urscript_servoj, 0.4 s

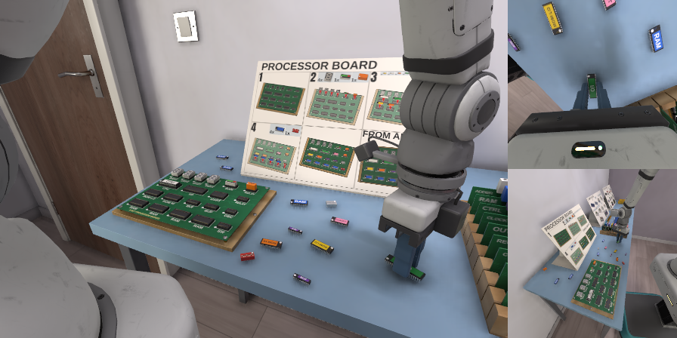R joints 55 36 122 0 23 -105, 311 -360 23, -1 1 -100, 76 -65 -1, 15. Torso joints 485. Base. Camera -12 -221 324, 88 20 -44, 19 -98 -6
servoj([0.9623, 0.6308, 2.1257, -0.0033, 0.3929, -1.8275])
rq_move(220)
set_torso([0.485])
set_base([0.000, 0.000, 0.0000])

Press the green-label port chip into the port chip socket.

servoj([0.8138, 0.5115, 2.2297, -0.0031, 0.4037, -1.7508])
rq_move(237)
